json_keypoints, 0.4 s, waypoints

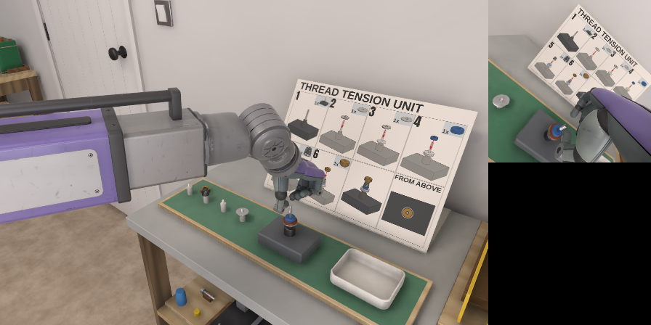R 694 -139 114, 0 0 -100, 99 14 0, 11, tips 17 27 104, 18 69 105, 6 36 87, -8 31 78, -18 32 70. Base. Camera 239 -523 531, 58 66 -48, 74 -67 -3
{"arm": {"points": [693.3, -139.3, 234.3, 678.5, -141.5, 114.3, 709.1, -137.3, 114.4], "thumb": [17.4, 26.6, 104.3], "index": [17.8, 68.9, 105.4], "middle": [6.1, 36.0, 86.9], "ring": [-8.5, 31.5, 78.2], "little": [-17.8, 32.0, 69.8]}, "base": [0.0, 0.0, 0.000]}

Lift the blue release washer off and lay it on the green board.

{"arm": {"points": [694.4, -138.7, 200.5, 678.6, -140.8, 80.6, 709.0, -136.6, 80.5], "thumb": [17.4, 28.6, 104.3], "index": [17.8, 66.9, 105.4], "middle": [6.0, 36.5, 86.3], "ring": [-8.4, 31.1, 77.2], "little": [-17.5, 32.2, 70.2]}, "base": [-0.1, 0.0, 0.000]}
